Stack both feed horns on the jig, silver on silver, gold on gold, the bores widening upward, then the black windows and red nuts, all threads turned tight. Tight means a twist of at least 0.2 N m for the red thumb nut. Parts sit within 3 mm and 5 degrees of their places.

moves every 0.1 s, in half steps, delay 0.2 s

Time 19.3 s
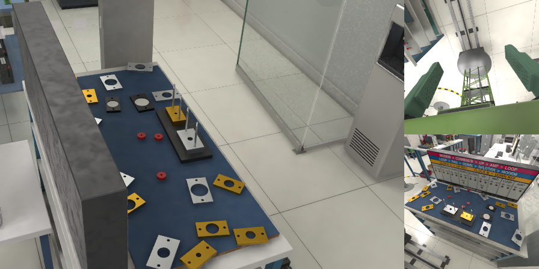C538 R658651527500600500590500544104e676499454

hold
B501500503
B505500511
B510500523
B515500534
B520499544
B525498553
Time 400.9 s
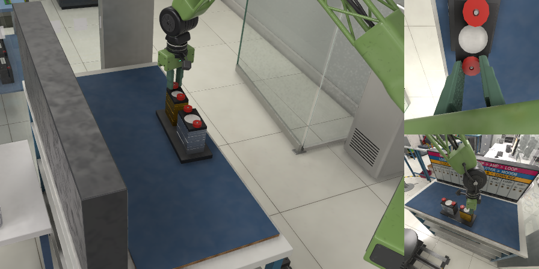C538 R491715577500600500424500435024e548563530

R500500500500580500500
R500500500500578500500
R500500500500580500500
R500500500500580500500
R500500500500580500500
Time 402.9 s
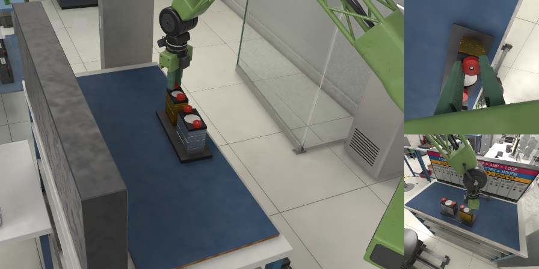C538 R491715577500600500565500576024e548563530

R500500500500580500500
R500500500500580500500
R500500500500580500500
R500500500500580500500
R500500500500580500500
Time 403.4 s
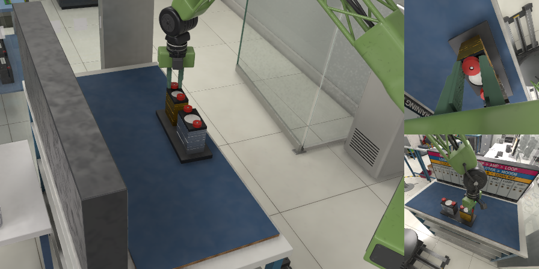C538 R491715577500600500599500511024e548563530

R500500500500580500500
R500500500500580500500
R500500500500580500500
R500500500500580500500
R500500500500580500500
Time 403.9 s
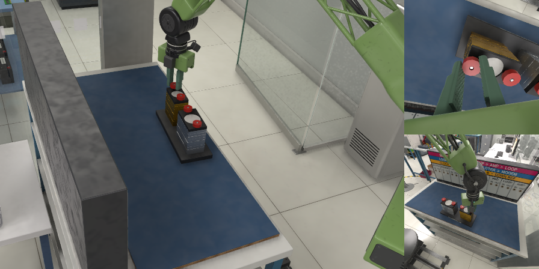C538 R491716577500600500580500439024e548563531

R500500500500580500500
R500500500500580500500
R500500500500580500500
R500500500500580500500
R500500500500580500500
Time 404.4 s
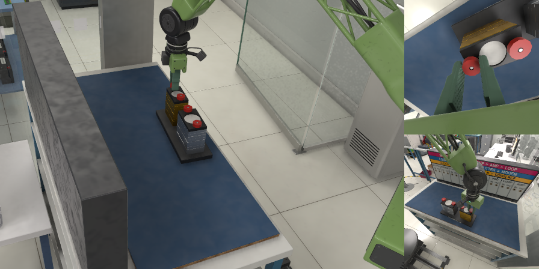C538 R491716577500600500516500401024e548563531

R500500500500574500510
R500498500500546500500
hold
R500500500
R500502500500494500500
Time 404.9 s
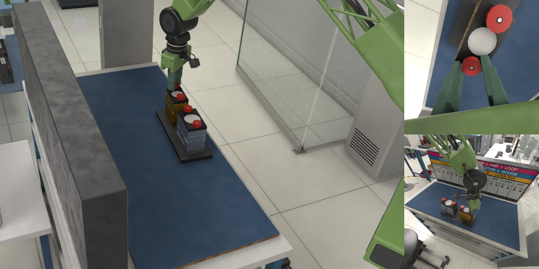C538 R491715577500600500453500412034e548563530

R500500500500466500500
R500500500500436500500
R500500500500422500500
R500500500500420500500
R500500500500420500500
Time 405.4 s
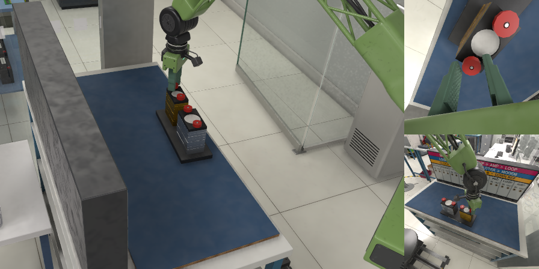C538 R491715577500600500475500403034e548563530

R500500500500420500500
R500500500500420500500
R500500500500420500500
R500500500500420500500
R500500500500422500500
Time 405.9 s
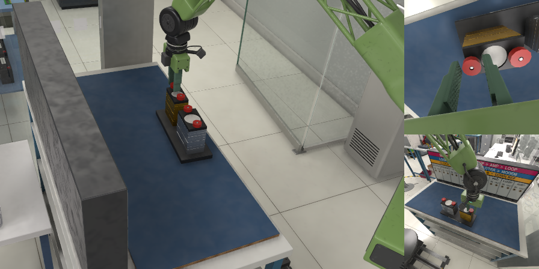C538 R491715577500600500549500413034e548563530

R500500500500422500500
R500500500500420500500
R500500500500420500500
R500500500500420500500
R500500500500420500500
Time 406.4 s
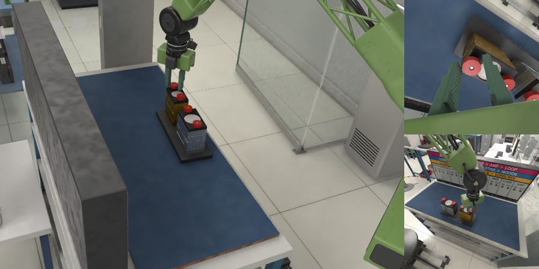C538 R491715577500600500595500470034e548563530

R500500500500420500500
R500500500500420500500
R500500500500420500500
R500500500500420500500
R500500500500422500500
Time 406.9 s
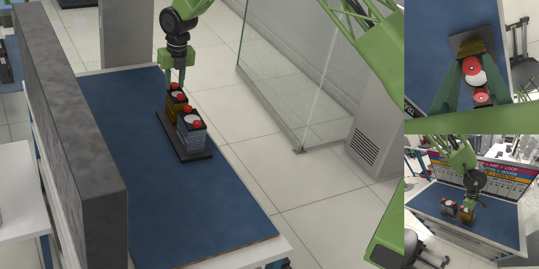C538 R491715577500600500590500544034e548563530

R500500500500422500500
R500500500500420500500
R500500500500420500500
R500500500500420500500
R500500500500420500500
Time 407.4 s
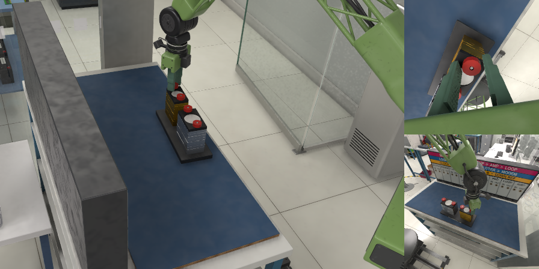C538 R491716577500600500535500594034e548563530

R500500500500420500500
R500500500500420500500
R500500500500420500500
R500500500500420500500
R500500500500422500500
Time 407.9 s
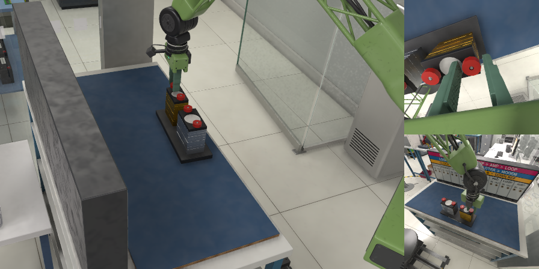C538 R491715577500600500461500592034e548563531

R500500500500422500500
R500500500500420500500
R500500500500420500500
R500500500500420500500
R500500500500420500500
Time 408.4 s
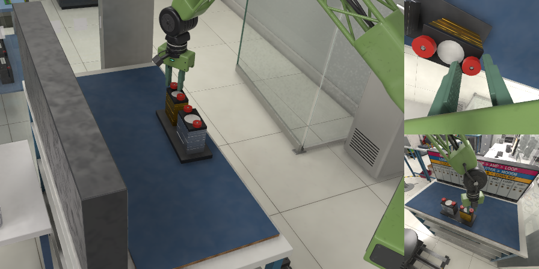C538 R491716577500600500408500540034e548563531

R500500500500420502500
R500500500500420502500
R500500500500420500500
R500500500500426500500
R500500500500454500500
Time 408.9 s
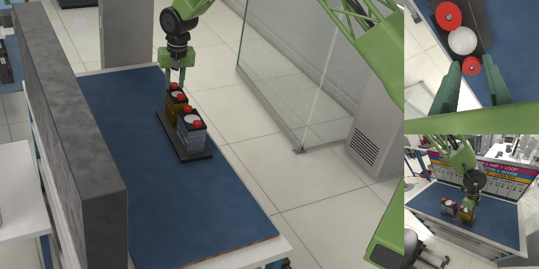C538 R491715577500600500406500466034e548563531

hold
hold
R500500500500500500466
hold
hold
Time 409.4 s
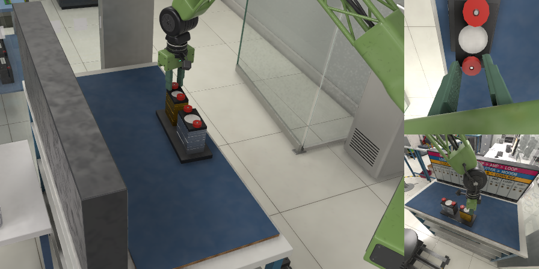C538 R491716577500600500424500435034e548563531

hold
hold
hold
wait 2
R500500500500534500500
R500500500500568500500
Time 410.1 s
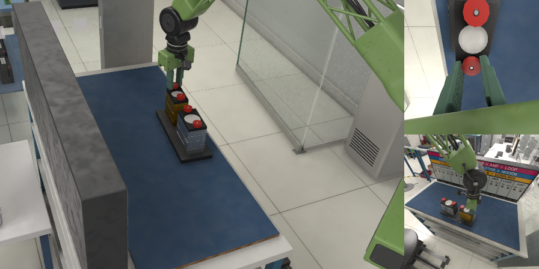C538 R491716577500600500424500435026e548563531

R500500500500580500500
R500500500500580500500
R500500500500580500500
R500500500500580500500
R500500500500580500500
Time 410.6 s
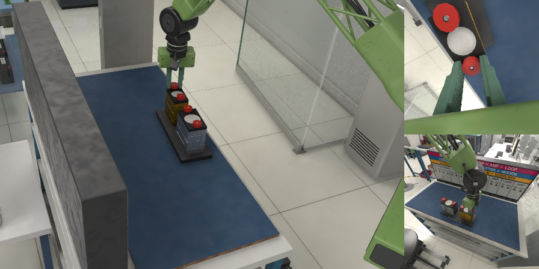C538 R491716577500600500401500485026e548563531

R500500500500580500500
R500500500500580500500
R500500500500580500500
R500500500500580500500
R500500500500580500500
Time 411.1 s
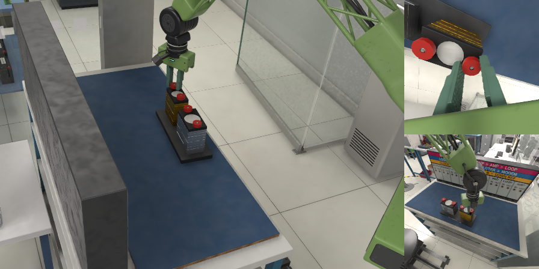C538 R491716577500600500414500551026e548563530

R500500500500580500500
R500500500500578500500
R500500500500578500500
R500500500500580500500
R500500500500580500500
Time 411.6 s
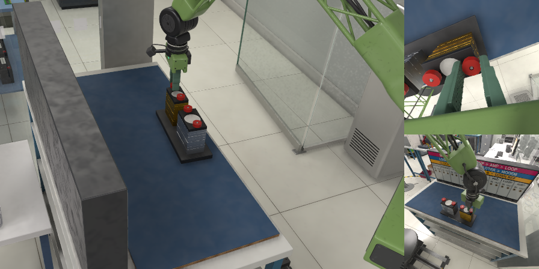C538 R491716577500600500479500598026e548563530

R500500500500580500500
R500500500500580500500
R500500500500580500500
R500500500500580500500
R500500500500580500500
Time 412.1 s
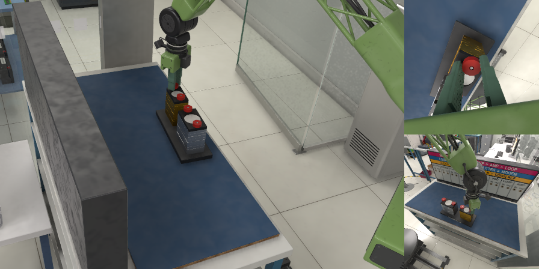C538 R491716577500600500546500589026e548563530

R500500500500580500500
R500500500500580502500
R500500500500580502500
R500500500500580500500
R500500500500580500500
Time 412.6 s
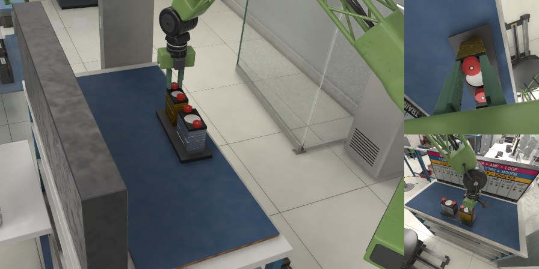C538 R491716577500600500597500526026e548563530

R500500500500580500500
R500500500500580500500
R500500500500580500500
R500500500500580500500
R500500500500580500500
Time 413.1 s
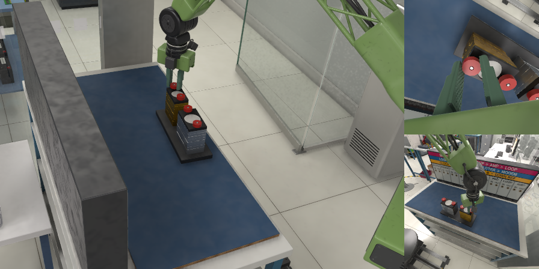C538 R491716577500600500588500452026e548563530

R500500500500580500500
R500500500500580502500
R500500500500580502500
R500500500500578500500
R500500500500578500500
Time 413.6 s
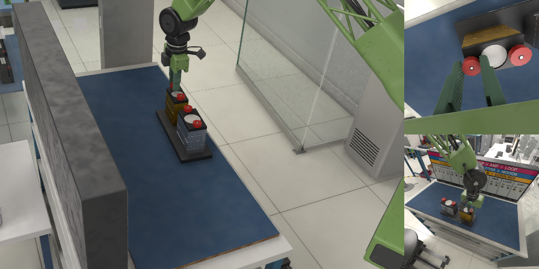C538 R491716577500600500530500405026e548563530

R500500500500580500500
R500500500500576500510
R500500500500546500508
R500500500500516500500
hold
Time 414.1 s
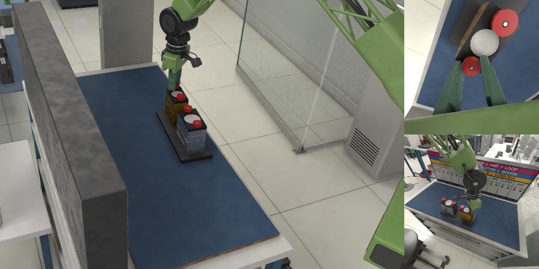C538 R491716577500600500464500407026e548563530

R500500500500494500500
R500500500500466500500
R500500500500436500500
R500500500500422500500
R500500500500420500500
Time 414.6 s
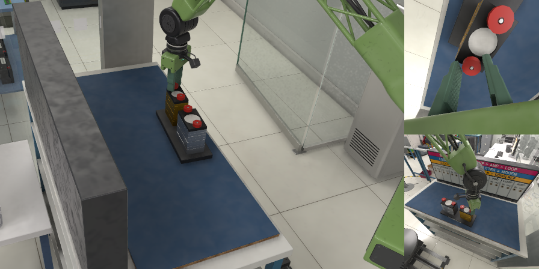C538 R491716577500600500462500408034e548563530

R500500500500420500500
R500500500500420500500
R500500500500420500500
R500500500500420500500
R500500500500420500500
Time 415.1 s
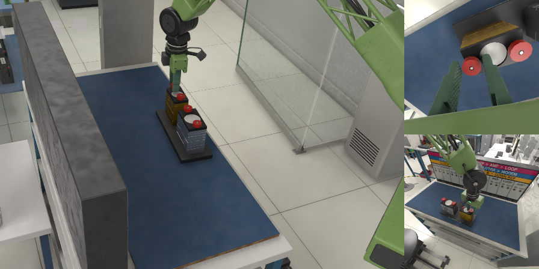C538 R491716577500600500535500406034e548563530

R500500500500420500500
R500500500500422500500
R500500500500422500500
R500500500500420500500
R500500500500420500500
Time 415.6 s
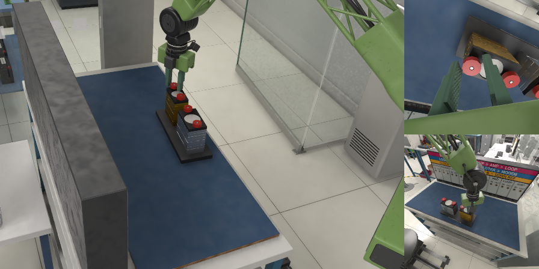C538 R491716577500600500590500456034e548563531

R500500500500420500500
R500500500500420500500
R500500500500420500500
R500500500502420500500
R500500500502420500500
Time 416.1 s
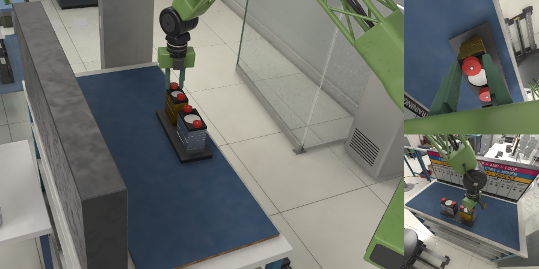C538 R491716577500600500595500530034e548563531

R500498498500420500500
R500500500500422500500
R500500500500422500500
R500500500500420500500
R500500500500420500500
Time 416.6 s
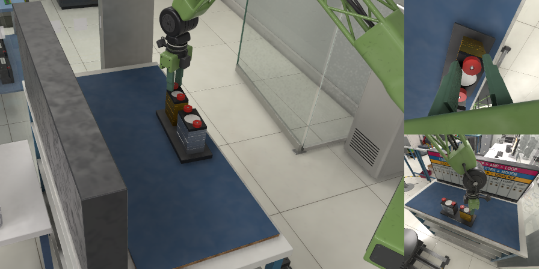C538 R491716577500600500555500583034e548563530

R500500500500420500500
R500500500500420500500
R500500500500420500500
R500500500502420500500
R500500500502420500500
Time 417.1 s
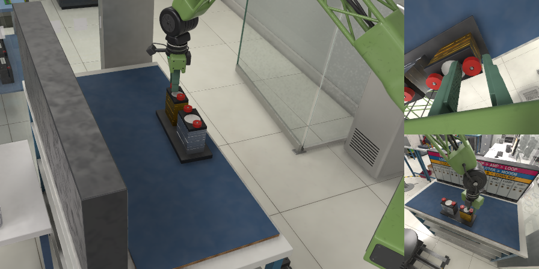C538 R491716577500600500475500597034e548563531

R500500500500420500500
R500500500500420500500
R500500500500422500500
R500500500500422500500
R500500500500420500500
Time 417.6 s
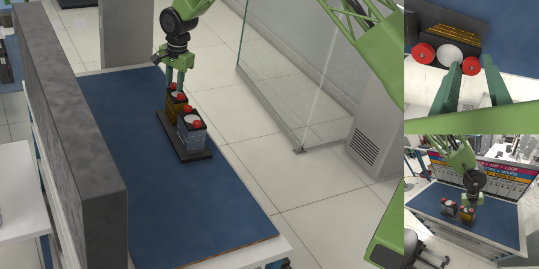C538 R491716577500600500415500553034e548563530

R500500500500420500500
R500500500502420500500
R500500500502420500500
R500500500500420500500
R500500500500426500500
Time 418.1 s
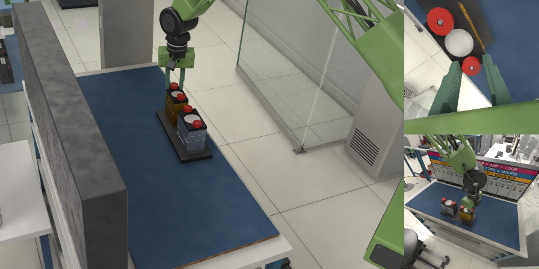C538 R491716577500600500402500480034e548563530

R500500500500454500500
hold
hold
R500500500500500500466
hold
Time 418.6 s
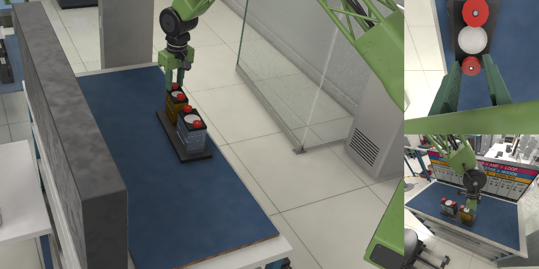C538 R491716577500600500424500435034e548563530

hold
R500500500
hold
hold
R500500500500536500500
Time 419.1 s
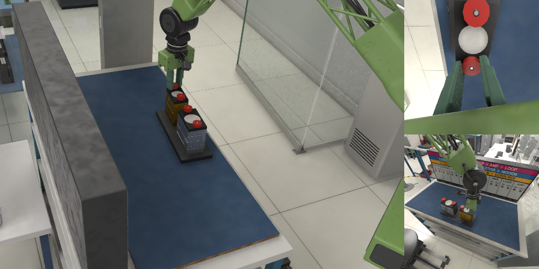C538 R491716577500600500424500435025e548563530

R500500500500570500500
R500500500500580500500
R500500500500582500500
R500500500500582500500
R500500500500582500500
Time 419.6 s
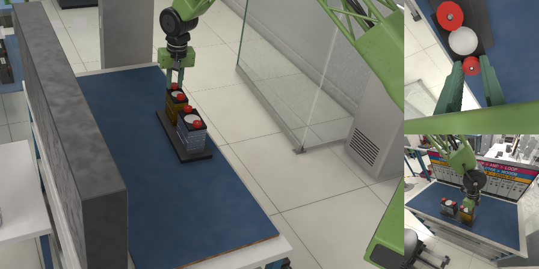C538 R491716577500600500402500478025e548563530

R500500500500582500500
R500500500500582500500
R500500500500582500500
R500500500500582500500
R500500500500582500500
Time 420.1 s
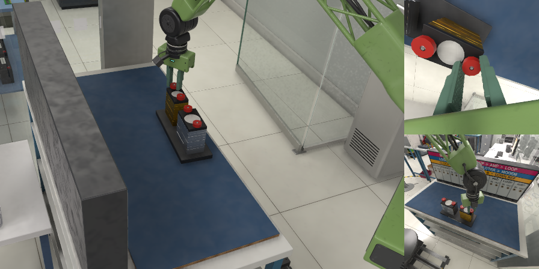C538 R491716577500600500415500553025e548563530

R500500500500582500500
R500500500500582500500
R500500500500582502500
R500500500500582502500
R500500500500582500500
